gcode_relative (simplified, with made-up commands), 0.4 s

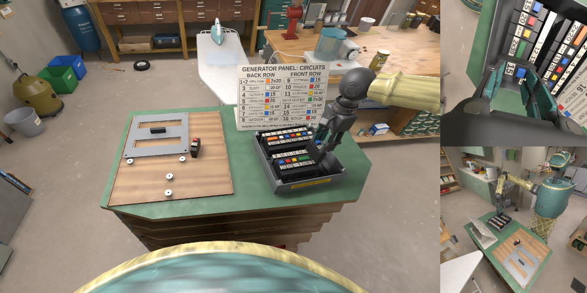R 611 -380 1042, 0 2 -100, 97 23 0, 41. Base. Head -1 48. Camera 129 -3 1566, 67 -1 -74, -2 -100 0

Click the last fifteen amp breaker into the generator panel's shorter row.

G91 G1 X-0.4 Y-29.8 Z-3.7 A0.0 B0.1 C-2.4 S31.3
